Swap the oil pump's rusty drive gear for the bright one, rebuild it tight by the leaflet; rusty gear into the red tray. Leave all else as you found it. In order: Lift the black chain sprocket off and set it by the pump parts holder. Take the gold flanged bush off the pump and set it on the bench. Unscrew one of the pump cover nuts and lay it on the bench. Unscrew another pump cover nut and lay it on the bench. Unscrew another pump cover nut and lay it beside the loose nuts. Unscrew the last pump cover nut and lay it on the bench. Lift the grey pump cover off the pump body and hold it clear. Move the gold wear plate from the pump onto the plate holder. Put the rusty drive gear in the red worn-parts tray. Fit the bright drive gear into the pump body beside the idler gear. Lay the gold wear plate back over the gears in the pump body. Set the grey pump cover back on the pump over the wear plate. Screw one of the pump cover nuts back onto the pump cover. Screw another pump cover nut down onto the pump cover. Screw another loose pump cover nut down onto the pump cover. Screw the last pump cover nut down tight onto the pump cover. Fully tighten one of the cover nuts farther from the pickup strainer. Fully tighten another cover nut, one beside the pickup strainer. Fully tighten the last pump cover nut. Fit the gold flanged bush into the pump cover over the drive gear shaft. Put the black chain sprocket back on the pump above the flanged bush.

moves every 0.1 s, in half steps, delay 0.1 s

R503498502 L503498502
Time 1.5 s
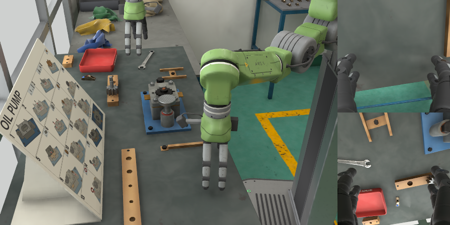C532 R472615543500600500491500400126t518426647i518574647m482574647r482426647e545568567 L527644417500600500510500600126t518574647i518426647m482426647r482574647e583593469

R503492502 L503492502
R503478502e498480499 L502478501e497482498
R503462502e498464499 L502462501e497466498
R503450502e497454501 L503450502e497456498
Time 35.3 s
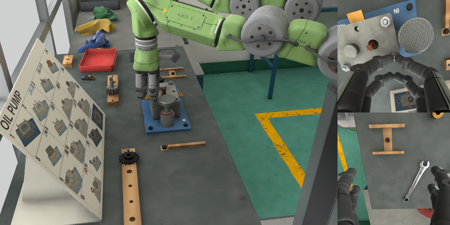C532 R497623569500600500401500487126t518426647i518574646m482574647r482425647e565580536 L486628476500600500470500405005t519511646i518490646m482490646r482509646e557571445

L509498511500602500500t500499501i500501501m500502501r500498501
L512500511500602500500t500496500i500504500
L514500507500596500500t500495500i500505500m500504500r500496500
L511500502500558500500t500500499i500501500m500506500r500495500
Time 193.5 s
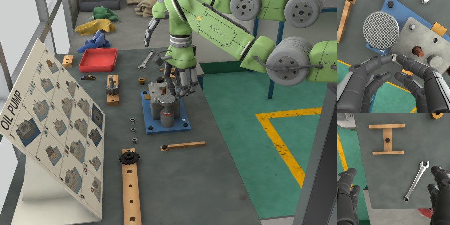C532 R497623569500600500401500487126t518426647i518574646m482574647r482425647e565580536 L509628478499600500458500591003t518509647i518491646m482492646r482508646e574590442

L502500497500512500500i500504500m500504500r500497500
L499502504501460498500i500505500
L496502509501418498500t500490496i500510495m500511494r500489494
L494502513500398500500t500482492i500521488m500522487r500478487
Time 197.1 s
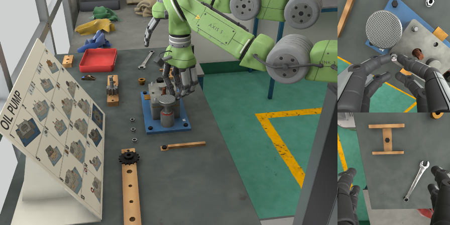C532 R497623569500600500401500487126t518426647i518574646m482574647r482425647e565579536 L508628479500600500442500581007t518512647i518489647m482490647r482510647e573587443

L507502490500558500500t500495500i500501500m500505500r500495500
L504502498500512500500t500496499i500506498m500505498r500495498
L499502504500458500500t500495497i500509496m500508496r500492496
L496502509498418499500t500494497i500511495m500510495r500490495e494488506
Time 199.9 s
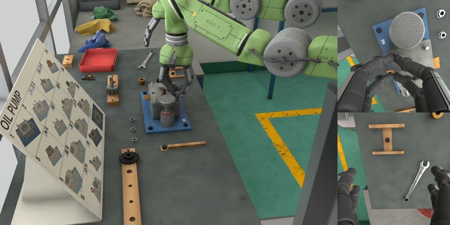C532 R497623569500600500401500487126t518426647i518574646m482574647r482425647e565579536 L506628481500600500405500530000t519508646i518492646m482493646r482507646e572584444

L516500491500598500500t500506501i500495501
L515500488501602498500t500498500i500502500m500502500r500498500
L513500485501602498500t500495500i500505500m500505500r500495500
L508500484500596500500
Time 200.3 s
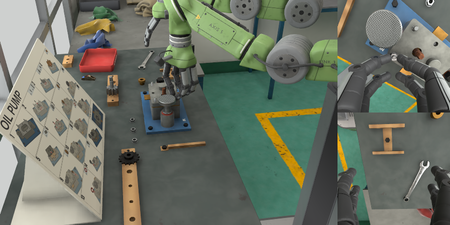C532 R497623569500600500401500487126t518426647i518574646m482574647r482425647e565579536 L509628479500600500450500586004t519510647i518490647m482491646r482509647e573588443

L505500489500562500500t500501500i500499500m500505500r500495500
L503502495t500495498i500508497m500506497r500493497
Lt500493498i500510496m500509496r500491496
Lt500492497i500511495m500509495r500491495
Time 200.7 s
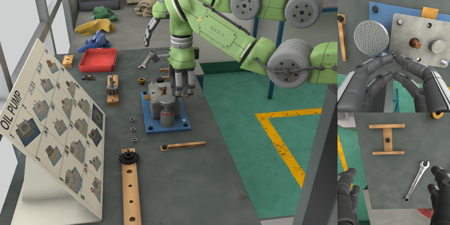C532 R497623569500600500401500487126t518426647i518574646m482574647r482425647e565579536 L509628477500600500475500597000t519507646i518492646m482494646r482506646e573589442

Lm500509496r500491496
L503502499500498500500t500493497i500512495m500510495r500490495
L502502501500488500500t500492496i500514494m500512494r500489494
L501502506500454500500i500515493m500513494r500487494
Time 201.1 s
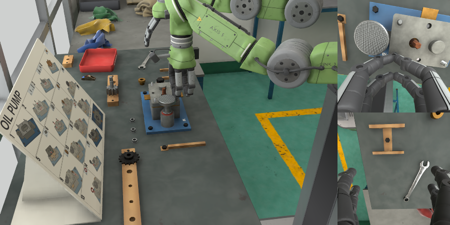C532 R497623569500600500401500487126t518426647i518574646m482574647r482425647e565579536 L509628478500600500472500596000t518506646i518492646m482494646r482506646e574589442

L498502511500418500500t500491495i500516492m500514493r500486493
L494502513500400500500t500490495i500517492m500515493r500485493
L490502510500396500500t500489495i500518491m500516492r500484492
L490502508502394501500t500488494i500520490m500518491r500483491e489484505
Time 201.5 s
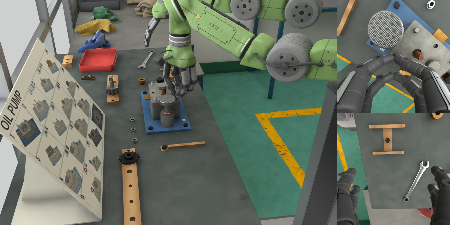C532 R497623569500600500401500487126t518426647i518574646m482574647r482425647e565579536 L508628480500600499426501567000t518506646i518493646m482494646r482505646e573586443

L488502507502402501500e489490505
L492502502502438501500t500492496i500514493m500512494r500488494e492494504
L498500499502486501500t500500499i500504498m500502499r500498499
L507500497502540501500t500505501i500496500m500494501r500506501
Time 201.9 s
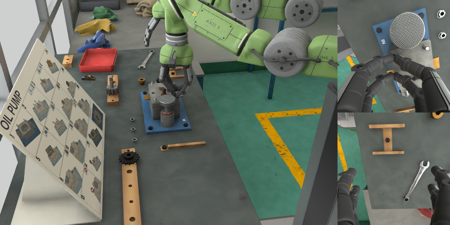C532 R497623569500600500401500487126t518426647i518574646m482574647r482425647e565579536 L506628481500600499402500519000t518506646i518493646m482495646r482506646e571583444

L513500495500580500500t500506501i500495500m500494501r500506501
L514500490500598500500i500495500
L513500487500602500500t500498500i500501500m500503500r500497500
L513500485500602500500t500495500i500504501m500505500r500495500
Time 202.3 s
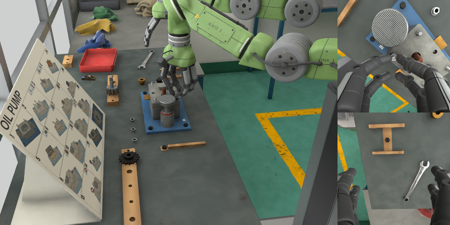C532 R497623569500600500401500487126t518426647i518574646m482574647r482425647e565579536 L508628479500600500435500576007t518511647i518488646m482489647r482511647e573587443

L510500485500594500500
L507500490500558500500t500501500i500505500m500504500r500496500
L505502496500512500500t500499499i500503499m500502499r500498499
L499502504501458498500t500491496i500514493m500514493r500486493
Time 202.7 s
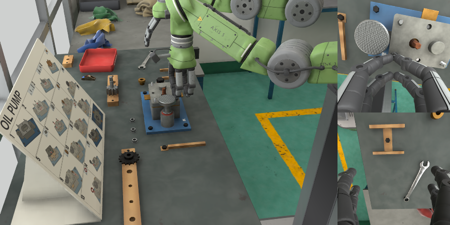C532 R497623569500600500401500487126t518426647i518574646m482574647r482425647e565579536 L509628477499600500473500596000t518508647i518491647m482493647r482507647e574590442

L495502511501418498500t500482491i500525486m500525485r500475485
L494502513500400500500t500478488i500531481m500531480r500469480
L490502510500396500500i500531480
L487502508501394498500
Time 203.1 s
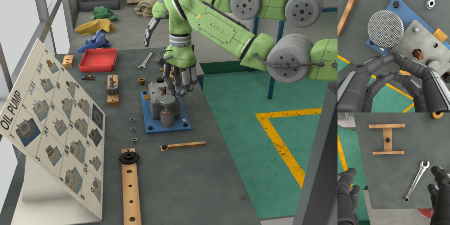C532 R497623569500600500401500487126t518426647i518574646m482574647r482425647e565579536 L508628480500600500420500560000t519506646i518493646m482495646r482505646e573585443

L488502504500402500500i500531481
L492502502500438500500t500485491i500523486m500522487r500478487
L498500499502486501500t500497497i500508495m500506496r500494496
L508500496502540501500t500505501i500497500m500494501r500506501
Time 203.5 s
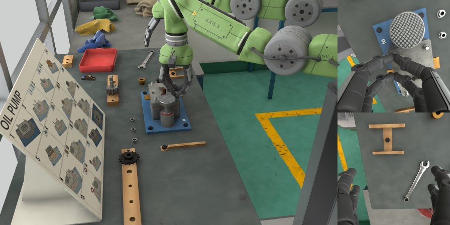C532 R497623569500600500401500487126t518426647i518574646m482574647r482425647e565579536 L506628481500600499402501519000t519506646i518492646m482495646r482505646e571582444

Re499498502 L514500493502580501500t499507501i500495501m500493501r500507501e507526497
L514498490500598500500i500495501
L513500487500602500500t500499501i500501501m500502501r500498501
L512500486500602500500t500496500i500504500m500505500r500495500
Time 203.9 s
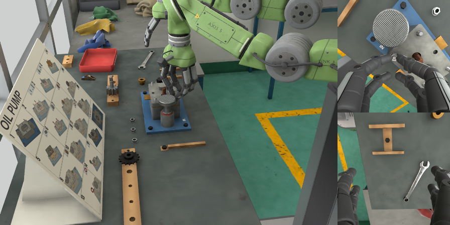C532 R497623569500600500401500487126t518426647i518574646m482574647r482425647e565579536 L508628479500600500435500576007t518512647i518489647m482489647r482511647e573587443

L510500485500594500500t500495500i500505500
L507500490500558500500t500496498i500506497m500506497r500494497
L504502498500512500500t500493497i500511495m500511495r500489495
L499502504500458500500t500493497i500512495m500512495r500488495
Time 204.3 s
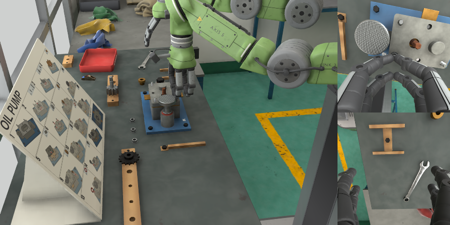C532 R497623569500600500401500487126t518426647i518574646m482574647r482425647e565579536 L509628477500600500473500596000t518507646i518492646m482494646r482507646e574590442

L497502512500418500500t500492497i500512495m500512495r500488495
L494502513500400500500i500514494m500513494r500487494
L490502510501396498500t500491496i500515493m500514493r500485493
L488502507501396498500t500490495i500516492m500516492r500484492
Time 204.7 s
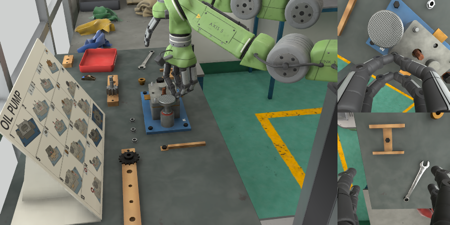C532 R497623569500600500401500487126t518426647i518574646m482574647r482425647e565579536 L508628480500600500420500559000t519506646i518492646m482494646r482506646e572585443

L488502504502402501500i500517492
L492502502502438501500t500494497i500512495m500511495r500489495
L498500499500486500500t500501499i500503498m500501498r500499498
L508500496500540500500t500505500i500496500m500494500r500506500
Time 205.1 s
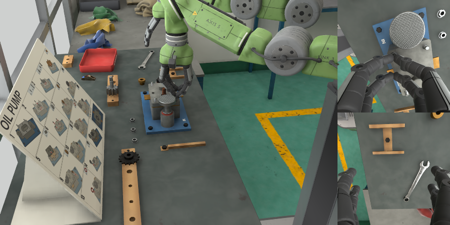C532 R497623569500600500401500487126t518426647i518574646m482574647r482425647e565579536 L506628481500600500402500520000t519506646i518493646m482494646r482506646e571582444

L512500493502580501500t500506501i500495501
L514498490502598501500i500495501m500495501r500505501
L516500487500602500500t500499501i500501501m500502501r500498501
L515500486500602500500t500496500i500504500
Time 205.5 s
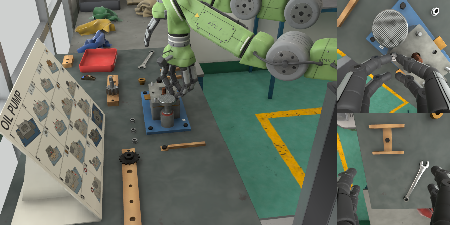C532 R497623569500600500401500487126t518426647i518574646m482574647r482425647e565579536 L508628479500600500435500576007t519512647i518488647m482489647r482511647e573586443

L510500485500594500500t500495500i500505500m500505500r500495500
L507500490500560500500t500495500i500501500m500505500r500495500
L503502495500524500500t500497499i500506498m500506498r500494498
Lt500489494i500518491m500518491r500482491
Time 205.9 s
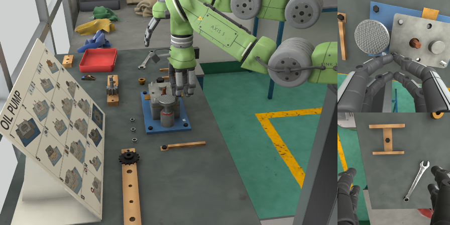C532 R497623569500600500401500487126t518426647i518574646m482574647r482425647e565579536 L509628477500600500476500597000t519506647i518491647m482493647r482507647e574589442

Lt500481489i500530483m500529482r500471482
Lt500478487i500533480m500532479r500468479
L503502499500496500500i500532480m500531480r500469480
L502502501500488500500
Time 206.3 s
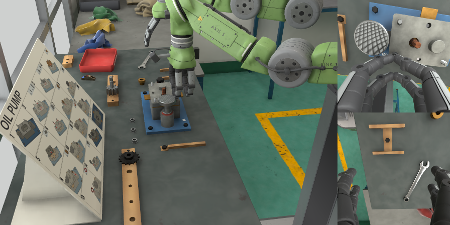C532 R497623569500600500401500487126t518426647i518574646m482574647r482425647e565579536 L509628477499600500476500597000t518506646i518493646m482495646r482505646e574589442

Re499498502 L498502506501454498500e492500504
L497502512501418498500
L492502512500398500500
L490502510500394500500
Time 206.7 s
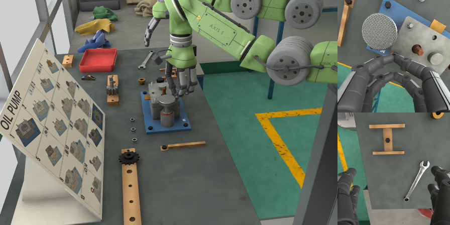C532 R497623569500600500401500487126t518426647i518574646m482574647r482425647e565578536 L508628479500600500432500574000t518506646i518493646m482495646r482505646e573587443

L487502508500394500500
L487502505502402501500t500479488
L492502502502438501500t500485492i500524487m500522487r500478487
L498500499502486501500t500497498i500509496m500506496r500494496
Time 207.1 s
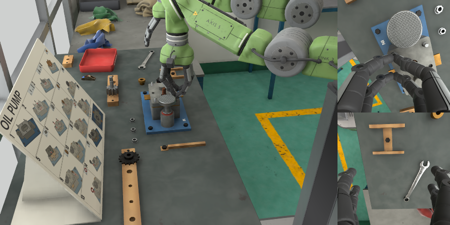C532 R497623569500600500401500487126t518426647i518574646m482574647r482425647e565578536 L506628481500600499402500522000t518506646i518493646m482495646r482505646e571583444

L508500496500538500500t500505500i500497500m500494500r500506500
L512500493500578500500t500506500i500495500m500493500r500507500
L514500490502598501500t500506501i500494501r500506501
L515500488502604501500t500498501i500502501m500502501r500498501
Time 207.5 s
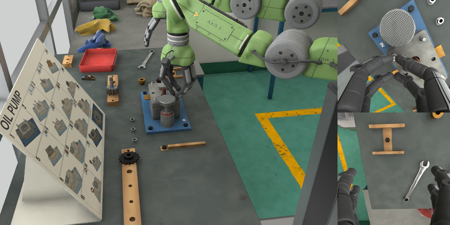C532 R497623569500600500401500487126t518426647i518574646m482574647r482425647e565578536 L507628480500600500416500554004t518511646i518490646m482490646r482510646e572584444

L515500486500602500500m500504501
L510500485498594499500t500495500i500503500r500495500
L506502492500558500500t500496500i500502499m500503500
L501502498501512498500t500491496i500514493m500513494r500487494
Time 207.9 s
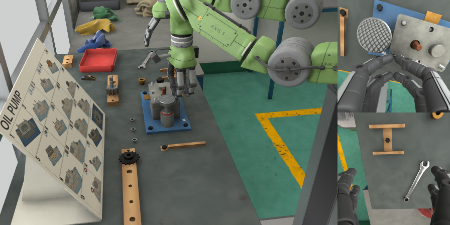C532 R497623569500600500401500487126t518426647i518574646m482574647r482425647e565578536 L509628478499600500473500596000t518507647i518491647m482492647r482507647e574589442

L499502504501458498500t500484491i500526486m500524486r500476486
L496502509500418500500t500479487i500534479m500531479r500469479e494488506
L492502512500400500500i500533480r500470481e490486508
L490502510500396500500m500530481
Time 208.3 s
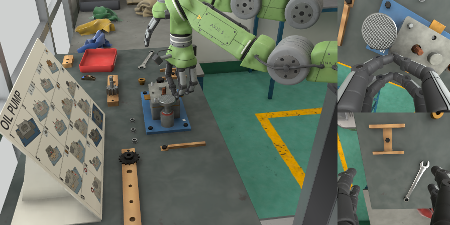C532 R497623569500600500401500487126t518426647i518574646m482574647r482425647e565578536 L508628479500600500432500574000t518506646i518492646m482495645r482505645e573587443

L488502507500394500500
L488502504500402500500m500529482r500471482
L493502500502440501500t500485492i500525487m500521488r500479488
L499500497502486501500t500497497i500509495m500506496r500494496
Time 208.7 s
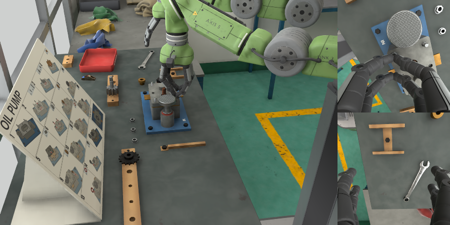C532 R497623569500600500401500487126t518426647i518574646m482574647r482425647e565578536 L506628481500600499402500520000t518506646i518492647m482495646r482505645e571582444

L508500496500538500500t500505500i500497500m500495501r500506501
L512500493500578500500t500506500i500495500m500494501r500507501
L514500490502598501500t500506501i500494501
L513500487500602500500t500499501i500501501m500502501r500498501
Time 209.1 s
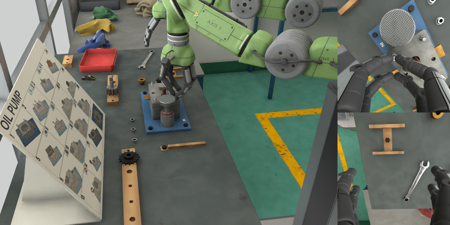C532 R497623569500600500401500487126t518426647i518574646m482574647r482425647e565578536 L507628480500600500416500554004t518510646i518490646m482491646r482510646e572584444

L512500486500602500500t500496500i500504500m500504500
L512500486500596500500m500505500
L508500491500560500500t500495500i500500499m500504500r500495500
L504502498501512498500t500496498i500507497m500506497r500493497
